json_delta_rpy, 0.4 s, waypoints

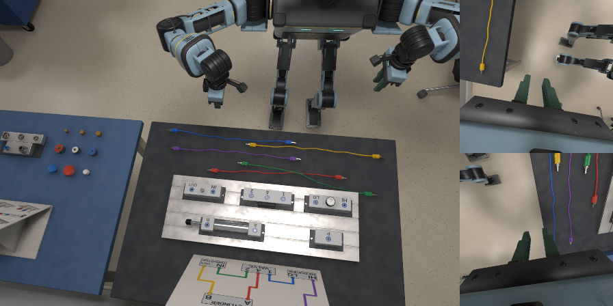R 488 -341 166, -1 -9 -100, 100 0 -1, 25. L 395 195 172, 1 -19 -98, -100 0 -1, 25. Base. Camera 1067 -151 1154, -36 -12 -92, -11 99 -9

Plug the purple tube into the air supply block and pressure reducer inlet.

{"right": {"position": {"x": 0.9, "y": 0.0, "z": -0.5}, "rotation": {"roll": 0.1, "pitch": 0.1, "yaw": 0.0}}, "left": {"position": {"x": 0.8, "y": -0.7, "z": -0.2}}, "base": {"forward": 49.0, "left": -31.0, "turn_left": -0.3}}
